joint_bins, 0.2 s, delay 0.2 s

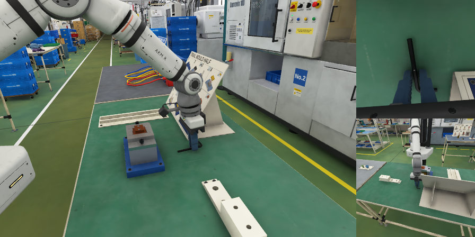R joints -32 54 80 -2 42 -166, 620 341 13, 7 2 -100, -32 95 0, 12. Torso joints 512. Base. Camera 598 -315 405, -4 91 -40, 100 2 -4

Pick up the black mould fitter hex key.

131 130 124 130 135 135 27 128 128 128 128
